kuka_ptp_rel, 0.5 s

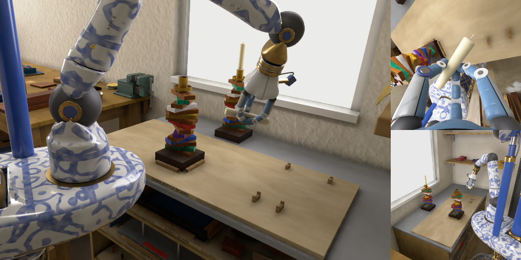R joints 23 20 -7 97 24 75 84, 467 -117 244, 2 39 -92, -52 -78 -34, 12, tips 0 -24 152, 7 5 147, -7 4 147. Torso joints 577. Base. Camera -49 -721 499, 48 80 -36, 87 -49 5

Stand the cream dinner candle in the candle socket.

PTP_REL {A1 6.70, A2 -6.91, A3 6.58, A4 1.63, A5 15.50, A6 14.65, A7 -31.77}
GRIP(0.4)
